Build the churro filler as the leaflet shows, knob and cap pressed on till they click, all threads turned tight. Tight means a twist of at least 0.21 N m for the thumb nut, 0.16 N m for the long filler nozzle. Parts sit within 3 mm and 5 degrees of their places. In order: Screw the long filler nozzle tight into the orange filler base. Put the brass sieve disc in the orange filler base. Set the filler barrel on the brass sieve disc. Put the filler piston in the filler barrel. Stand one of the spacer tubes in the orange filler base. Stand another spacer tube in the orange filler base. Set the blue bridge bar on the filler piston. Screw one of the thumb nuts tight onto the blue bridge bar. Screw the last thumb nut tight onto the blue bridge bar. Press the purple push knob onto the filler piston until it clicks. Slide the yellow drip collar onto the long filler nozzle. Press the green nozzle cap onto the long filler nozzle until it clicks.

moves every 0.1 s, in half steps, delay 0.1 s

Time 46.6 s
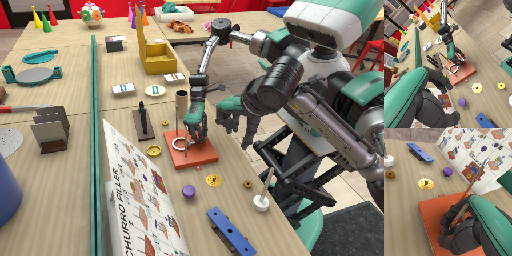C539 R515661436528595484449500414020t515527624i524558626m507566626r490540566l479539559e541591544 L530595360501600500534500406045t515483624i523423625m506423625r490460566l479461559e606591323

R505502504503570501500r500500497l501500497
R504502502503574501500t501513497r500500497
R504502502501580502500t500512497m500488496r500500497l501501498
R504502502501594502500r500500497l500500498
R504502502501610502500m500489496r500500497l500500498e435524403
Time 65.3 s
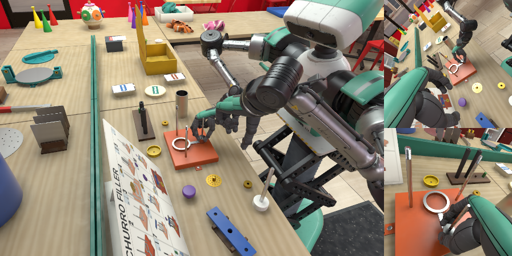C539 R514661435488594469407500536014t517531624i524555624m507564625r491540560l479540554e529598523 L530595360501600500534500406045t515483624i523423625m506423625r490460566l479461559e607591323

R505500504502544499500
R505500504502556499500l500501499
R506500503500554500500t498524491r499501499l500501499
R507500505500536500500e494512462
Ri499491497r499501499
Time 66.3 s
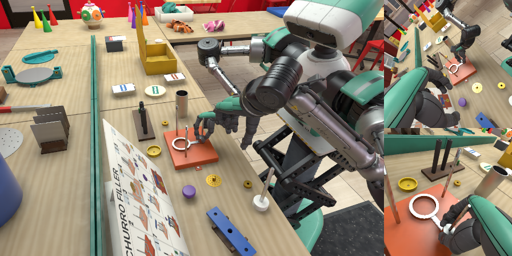C539 R513661436477594477429500571014t516531624i524554625m507565626r490542556l478542551e526602510 L529595360501600500534500406045t515483624i523423625m506423625r490460566l479461559e607591323

R506500506500458500500t500499500i500501500m500501500r500499500
R505502504501432497500t499499500i500501500m500502500
R504502502501412497500t499498500i500501500m500502500e529472599
R504500502500402500500t498495500i500506500m500505500r500500501l500499501
R504500502498398501500t498492500i500513499m500505500r500498503e553478608
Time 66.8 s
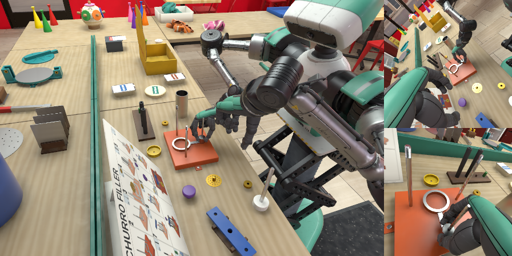C539 R514661436492595469404501527021t517527624i524559626m507568626r490542556l478542551e529598524 L530595360501600500534500406045t515483624i523423625m506423625r490460566l479461559e607591323

R504498502498398501500t498495500i500515499m500502500r500499506l501498505
R502498503498400501500t499499500i499508500l501499504
R501500502497410499500i499501500r500500503e524478530
R498498501496422500500r500500502l501499503e506466506
R498498501497430502500t500504500m499496499r500500504l500499504
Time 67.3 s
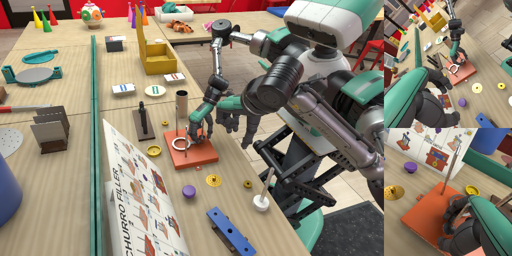C539 R515661436519595474415502447034t515523624i523572625m507571626r490540562l479540556e542593545 L530595360501600500534500406045t515483624i523423625m506423625r490460566l479461559e607591323

R499498503497438502500t500504500i500497500m499494499
R501496502497450502500t500504501
R503498501498472501500t500503500i500497500m500501500
R504500500500494500500t500504500i500497501m500501500
R505502501500520500500t500501499
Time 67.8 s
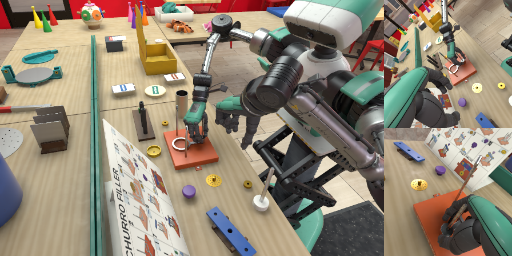C539 R515661436527595482444500417026t515527625i523568625m506567625r490540566l478539560e542588544 L530595360501600500534500406045t515483624i523423625m506423625r490460566l479461559e607591323

R507502500500540500500i500496500
R507502500500558500500i500494500e494524497
R507504500500568500500t500499500i500494500e490544490
R505504501500578500500i500495500
R504502500500588500500t500501500i500498499m500499500
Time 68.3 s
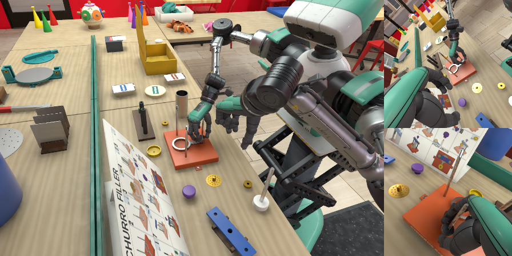C539 R515661436517595472414500449023t515526624i524562626m506568625r490540566l478539560e543592546 L530595360501600500534500406045t515483624i523423625m506423625r490460566l479461559e606591323

R503502498501596502500t501507499i499496498m500496499r500500498l501501499
R503502501501600502500t501513497i499494498m500494498r500500497l501500497e436520401
R503502501501600502500t501513497i499494498m500494498l501500497
R501500502502600499500t501512497i499494498m500492498r500500497l501500497e445518377
R502500503502592499500r500500497l501501497e460516382
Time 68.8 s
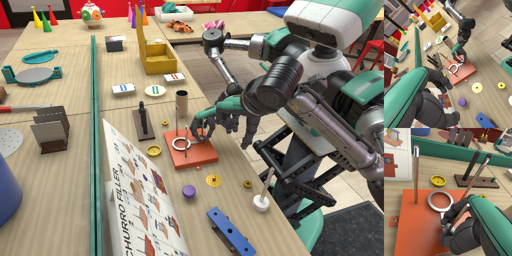C539 R514661435490594468405500531017t515530624i523558625m506567625r490540563l479539557e531599529 L530595360501600500534500406045t515483624i523423625m506423625r490460566l479461559e607591323

R503500505503574501500t501511497m499491497
R506502506503548501500t500511497m499490496r500500497l500500498
R507502508502524499500i500498500l500500498
hold
Rm499489496r500501498l500501498
